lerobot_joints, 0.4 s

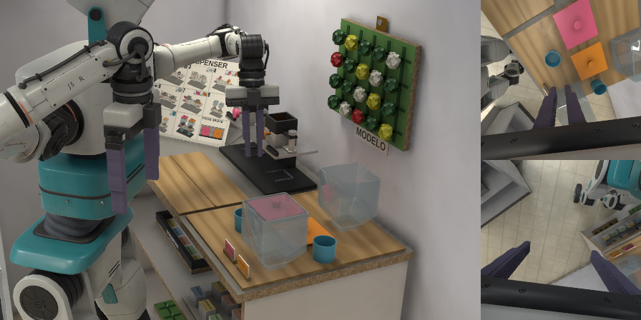R joints 154 73 -116 118 123 -113 47, 301 -346 381, 0 0 -100, 0 100 0, 128. L joints 94 62 -78 127 100 -89 -2, 374 197 241, 10 -18 -98, 93 38 3, 18. Torso joints 393. Base. Camera 752 -1325 908, -24 88 -40, 96 27 2
{"right_j1.pos": 154.5, "right_j2.pos": 73.2, "right_j3.pos": -116.3, "right_j4.pos": 117.5, "right_j5.pos": 123.1, "right_j6.pos": -113.4, "right_j7.pos": 47.1, "right_grip.pos": 100, "left_j1.pos": 93.9, "left_j2.pos": 62.0, "left_j3.pos": -78.1, "left_j4.pos": 127.2, "left_j5.pos": 99.6, "left_j6.pos": -89.0, "left_j7.pos": -1.7, "left_grip.pos": 14, "t1.pos": 393.3, "forward.pos": 0.0, "left.pos": 0.0, "turn_left.pos": 0.0}

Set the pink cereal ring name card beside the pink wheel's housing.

{"right_j1.pos": 154.4, "right_j2.pos": 73.3, "right_j3.pos": -116.3, "right_j4.pos": 117.6, "right_j5.pos": 123.0, "right_j6.pos": -113.3, "right_j7.pos": 47.1, "right_grip.pos": 100, "left_j1.pos": 93.2, "left_j2.pos": 47.4, "left_j3.pos": -78.6, "left_j4.pos": 131.1, "left_j5.pos": 92.9, "left_j6.pos": -84.3, "left_j7.pos": 26.0, "left_grip.pos": 11, "t1.pos": 393.3, "forward.pos": 0.0, "left.pos": 0.0, "turn_left.pos": 0.0}
